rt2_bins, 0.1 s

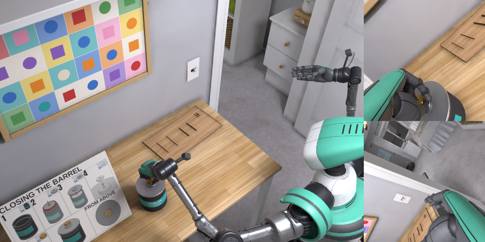R 448 -292 315, 50 86 -1, 79 -47 -39, 96, tips 15 -12 123, 21 106 124, 4 106 125, -13 107 122, -28 104 102. L 583 474 148, 1 0 -100, -99 16 -1, 0, tips 10 -41 122, 23 -50 122, 7 -45 69, -10 -41 62, -21 -41 56. Base. Camera -101 1040 1394, 48 -50 -72, -71 -70 1

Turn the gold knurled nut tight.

0 128 128 128 128 128 128 0 128 128 128 128 128 128 128 128 128 128 128 128 128 128 128 128 128 128 128 128 128 228 126 132 128 130 124 128 128 128 128 128 128 128 128 128 128 128 128 128
